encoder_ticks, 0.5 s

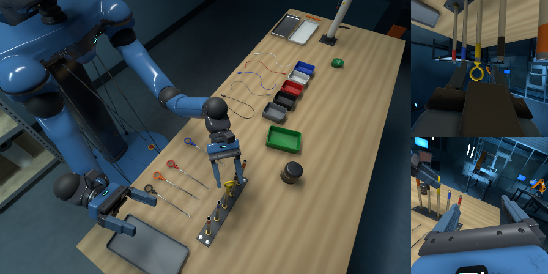R joints 32 30 129 41 -75 137, 608 -378 264, 99 13 -2, 12 -86 49, 94. L joints -24 67 61 23 -75 151, 769 -175 217, 54 -64 -55, 81 58 11, 56. Torso joints 418. Camera 827 -450 844, -26 51 -82, 90 45 0
2411,2390,3518,2511,1192,3611,94,1781,2807,2747,2308,1190,3768,56,418

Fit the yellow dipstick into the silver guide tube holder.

2412,2389,3518,2512,1192,3610,94,1793,2798,2841,2311,1109,3792,56,418
